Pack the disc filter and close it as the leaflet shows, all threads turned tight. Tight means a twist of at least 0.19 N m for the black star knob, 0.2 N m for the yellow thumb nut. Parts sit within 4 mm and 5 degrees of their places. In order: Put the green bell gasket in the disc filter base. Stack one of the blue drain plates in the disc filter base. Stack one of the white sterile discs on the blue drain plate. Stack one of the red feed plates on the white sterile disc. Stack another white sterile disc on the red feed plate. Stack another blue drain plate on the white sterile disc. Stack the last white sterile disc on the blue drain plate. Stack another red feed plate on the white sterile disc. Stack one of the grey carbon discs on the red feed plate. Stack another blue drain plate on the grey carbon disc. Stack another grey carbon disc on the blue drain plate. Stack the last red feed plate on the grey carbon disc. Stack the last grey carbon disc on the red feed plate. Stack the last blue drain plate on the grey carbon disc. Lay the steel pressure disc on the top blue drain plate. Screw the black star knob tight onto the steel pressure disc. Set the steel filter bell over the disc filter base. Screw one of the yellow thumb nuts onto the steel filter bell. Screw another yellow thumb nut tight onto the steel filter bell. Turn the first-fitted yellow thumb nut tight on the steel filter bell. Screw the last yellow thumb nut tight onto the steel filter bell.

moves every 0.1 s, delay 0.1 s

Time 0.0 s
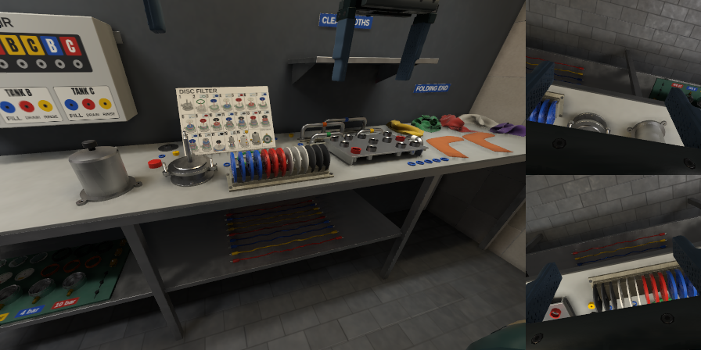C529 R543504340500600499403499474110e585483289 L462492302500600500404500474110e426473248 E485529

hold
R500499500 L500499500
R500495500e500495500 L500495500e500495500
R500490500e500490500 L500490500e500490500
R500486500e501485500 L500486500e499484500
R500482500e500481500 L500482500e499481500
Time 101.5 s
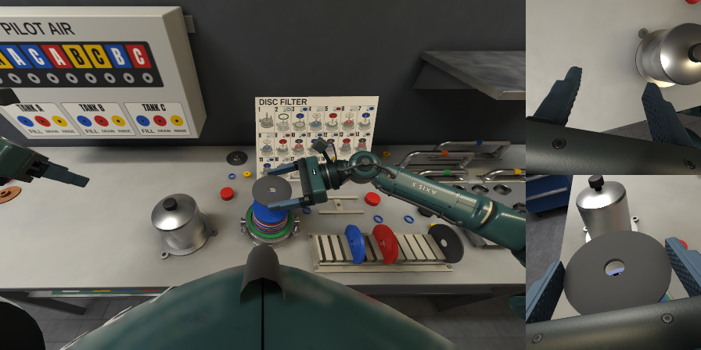C547 R502595329406535499499500600097e613573283 L401576322517591538591500459060e366546233 E500547

R500503500
R500507500
R499513500
R499519500
R500526500
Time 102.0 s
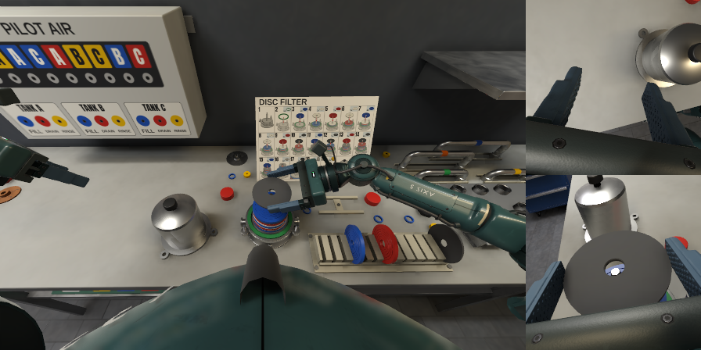C547 R502598329406535499499500600097e612574283 L401576322517591538591500459060e366546233 E500547

R500530499
R500525500
R500516500500500500511
R500507500
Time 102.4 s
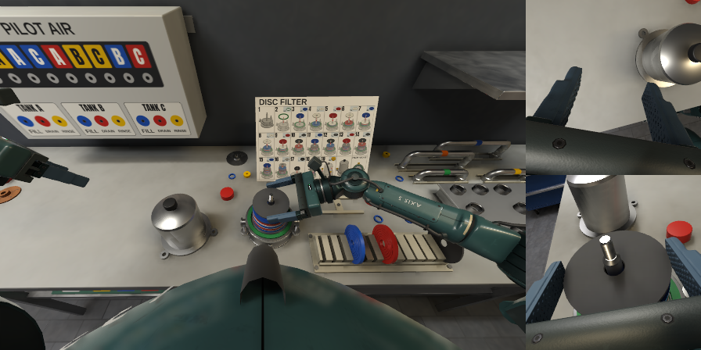C547 R502609329406534499499500600097e610579281 L401576322517591538591500459060e366546233 E500547

hold
hold
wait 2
R509492500
R518484500500500499500
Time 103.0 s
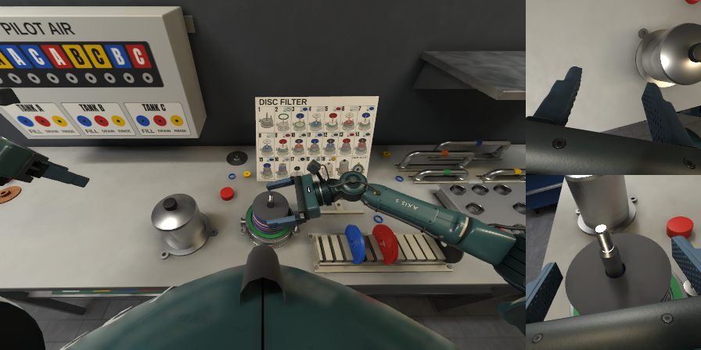C547 R502610329406534499499500600108e610580281 L401576322517591538591500459060e366546233 E500547

R530481498501500494500
R539482494500500487500
R544490490500500479500
R546498487500500473500
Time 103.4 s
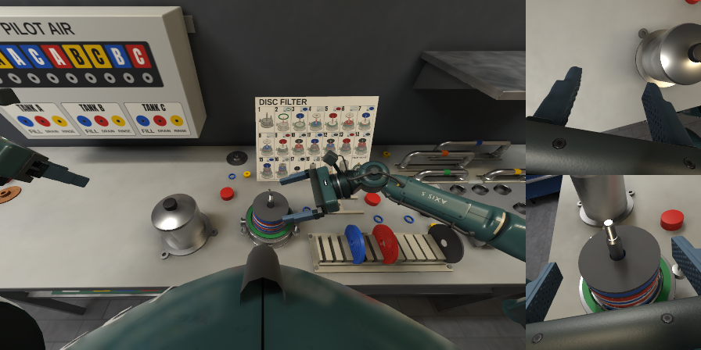C547 R514603328410543499499500600108e618571278 L401576322517591538591500459060e366546233 E500547

R546503486500500470500
R547504486499500468500e512469495
R548504486499500468500
R548504487500500468500
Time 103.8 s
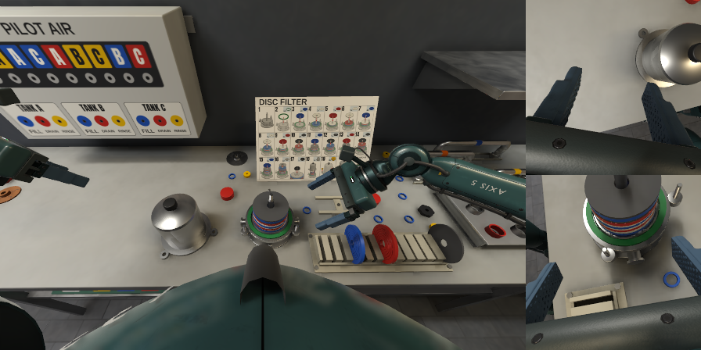C547 R534604323436577499499500600108e626556274 L401575322517591538591500459060e366546233 E500547

R548505486500500468500
R548504486499500468500
R548504485499500468500
R547504485499500468500
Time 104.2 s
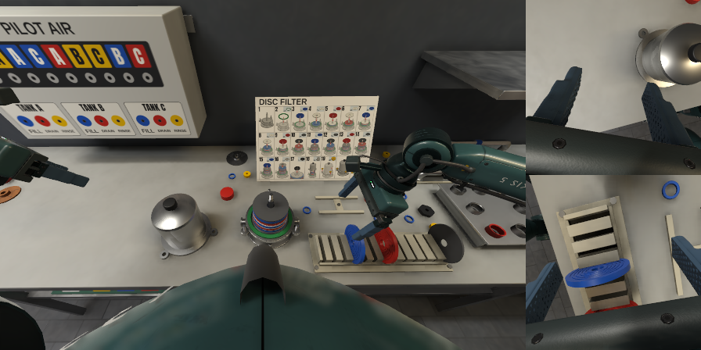C547 R554605317477597500499499600108e628550273 L401575322517591538591500459060e366546233 E500547

R547504486499500469500
R543504487499499471500
R533503490500499478500
R520502493500500486500
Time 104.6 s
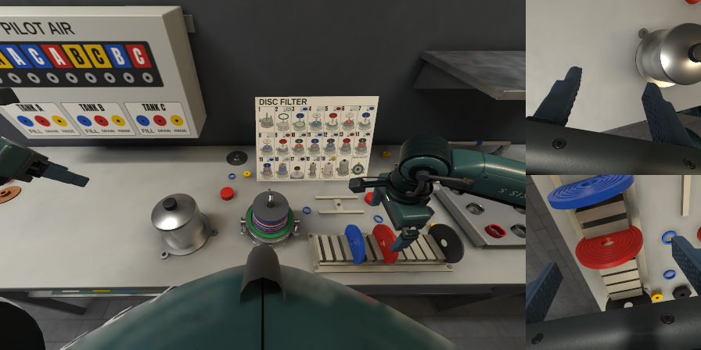C547 R574607312521598501499500600108e628549273 L401575322517591538591500459060e366546233 E500547

R510501496499500492500
hold
hold
R500500500
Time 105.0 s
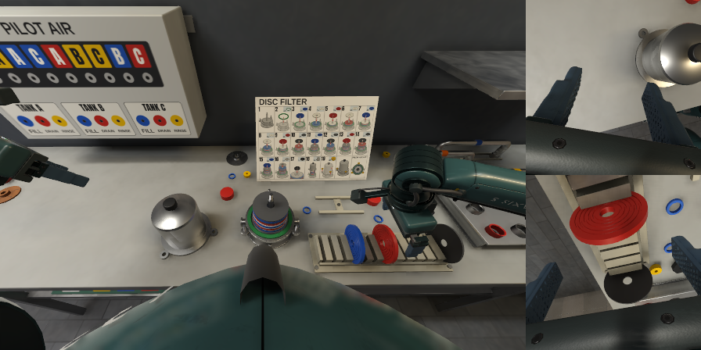C547 R580607310534594501499500600108e627549274 L401575322517591538591500459060e366546233 E500547

R500501500
R500507500
R500515500
R500527499e498505502
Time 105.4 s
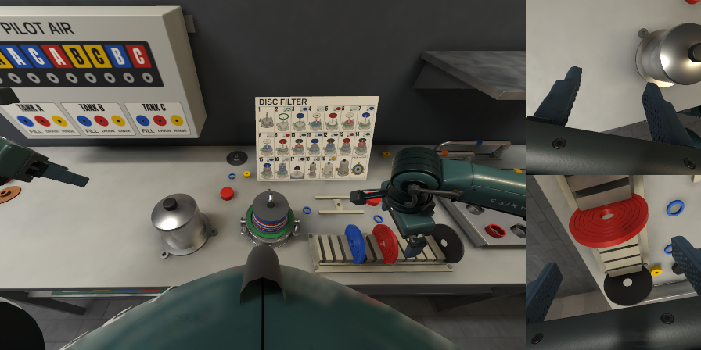C547 R580609310534594501499500600108e627550274 L401575322517591538591500459060e366546233 E500547

R500537499
R500537500
R500532500
R500523500
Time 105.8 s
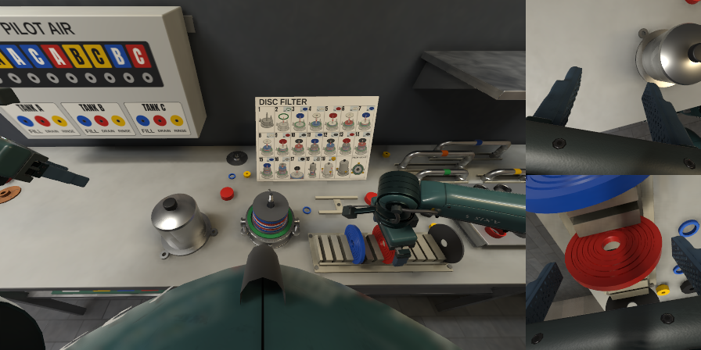C547 R580624310534594500499500600108e626553275 L401575322517591538591500459060e366546233 E500547

R500513500500500500460
R500506500500500500460
R500502500500500500460
R500500500500500500460
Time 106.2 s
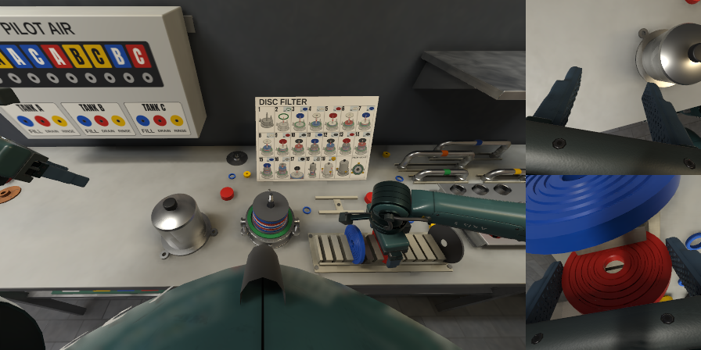C547 R580629310535594500499500600098e625556276 L401575322517591538591500459060e366546233 E500547

R500500500500500500490
R500500500500500501490
R500500500500500501490
hold
hold
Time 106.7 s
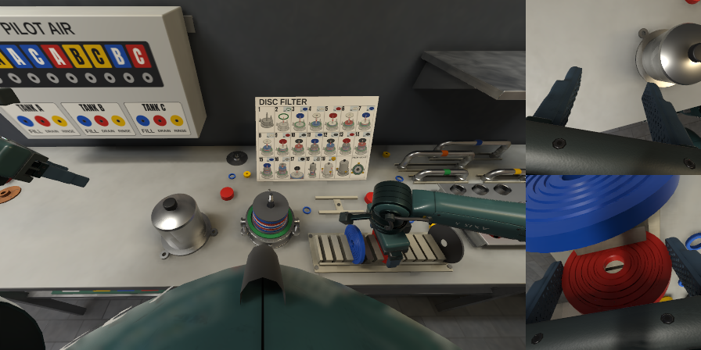C547 R580629310534594500499500600097e625556275 L401575322517591538591500459060e366546233 E500547

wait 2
R499492500
R499482500
R499466500
R499452500
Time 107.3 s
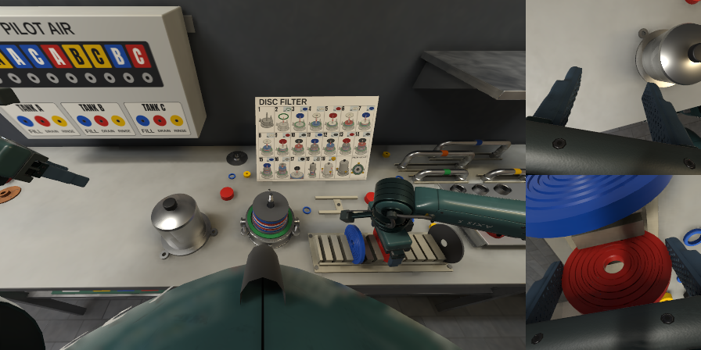C547 R580625310534594500499500600097e626555275 L401575322517591538591500459060e366546233 E500547

R495447501500500503500
R488451503500500506500
R476463506500500513500
R464474510500500521500
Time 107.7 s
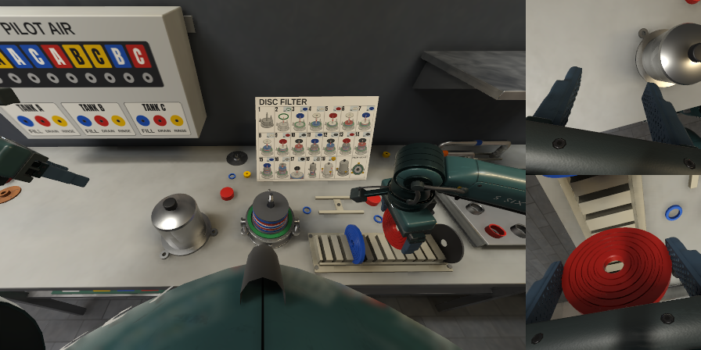C547 R577604310530595501498500600097e627548274 L401575322517591538591500459060e366546233 E500547

R455482513500500526500
R451485514500500529500e499497503
R450489514500500530500
R449490514500500530500
